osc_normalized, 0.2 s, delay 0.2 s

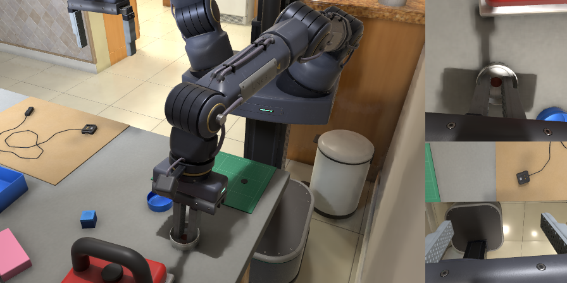R 485 -224 1072, 0 0 -100, 0 -100 0, 110. L 719 59 866, 17 -3 -99, -8 -100 2, 14. Camera 1107 261 1356, -76 -30 -57, -37 93 0

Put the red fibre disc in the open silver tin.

[0.000, 0.000, 0.000, 0.000, 0.000, 0.000, -1.00, -0.005, -0.002, 0.072, 0.000, 0.000, 0.000, 0.70]
